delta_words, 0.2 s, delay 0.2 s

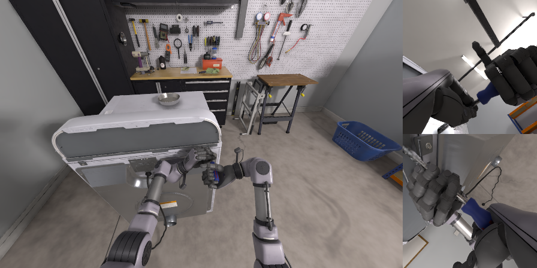R -7 459 309, -91 -38 -15, -39 92 4, 17, tips 18 8 123, 21 41 66, 5 40 67, -11 38 68, -27 37 56. L 54 484 403, 98 3 18, -3 100 0, 0, tips 14 -44 124, 21 -50 126, 5 -45 123, -11 -50 122, -30 -54 109. Base. Head 0 40. Camera 1385, 0 64 76, 100 0 0

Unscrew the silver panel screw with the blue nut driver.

R right 39 up 42 away 19 tipnear 9 cw 6 tipleft 46 open 2t500499500i500503497m500501495r500503498l501498496 L left 10 up 2 away 3 tipaway 0 open 1t507459474i498526486m500508496r500507497l499501500 B500500500
